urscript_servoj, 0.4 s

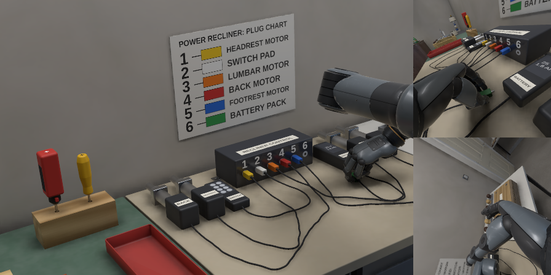R joints 44 59 -18 144 -147 72 -16, 485 -18 384, 55 83 7, 79 -49 -37, 96, tips 17 -13 122, 29 106 123, 6 107 125, -18 107 121. L joints 70 62 -85 80 -119 103 -15, 551 381 19, 23 26 -94, 58 -81 -9, 14, tips 17 -32 124, 25 -62 125, 6 -63 125, -13 -40 67. Torso joints 558. Camera -1032 382 754, 90 23 -36, 23 -97 -7
servoj([0.7598, 1.0326, -0.3109, 2.5079, -2.5714, 1.2631, -0.2804]) # right
rq_move(0) # right
set_thumb([0.017, -0.013, 0.122]) # right
set_index([0.029, 0.106, 0.123]) # right
set_middle([0.006, 0.107, 0.125]) # right
set_ring([-0.018, 0.107, 0.121]) # right
servoj([1.2229, 1.0803, -1.4813, 1.3895, -2.0803, 1.7961, -0.2639]) # left
rq_move(219) # left
set_thumb([0.017, -0.032, 0.124]) # left
set_index([0.025, -0.062, 0.125]) # left
set_middle([0.006, -0.063, 0.125]) # left
set_ring([-0.013, -0.040, 0.067]) # left
set_torso([0.558])

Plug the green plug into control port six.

servoj([0.7605, 1.0322, -0.3113, 2.5066, -2.5711, 1.2628, -0.2810]) # right
servoj([1.2215, 1.0776, -1.4820, 1.3870, -2.0810, 1.7924, -0.2628]) # left
rq_move(255) # left
set_thumb([0.021, -0.066, 0.109]) # left
set_index([0.023, -0.044, 0.118]) # left
set_middle([0.006, -0.048, 0.118]) # left
set_ring([-0.013, -0.040, 0.064]) # left
